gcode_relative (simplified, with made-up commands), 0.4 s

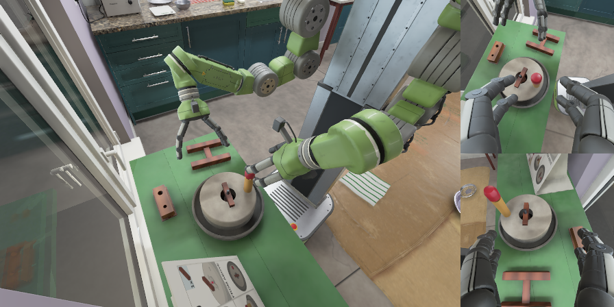R 528 -155 189, 22 61 -76, 94 -34 0, 126, tips 19 -74 147, 18 74 146, -18 74 146, -18 -74 146. L 468 43 252, 2 -59 -81, -100 -2 0, 72, tips 18 44 146, 18 -44 147, -18 -42 147, -18 42 147. Base. Camera 749 223 672, -43 -48 -76, -76 65 1

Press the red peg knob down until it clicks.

T1 G91 G1 X0.1 Y0.3 Z0.0
T2 G91 G1 X0.6 Y7.8 Z2.3 A-0.2 B-0.1 C0.1 S70.8
T2 M100 (index) 0.0 2.2 0.5
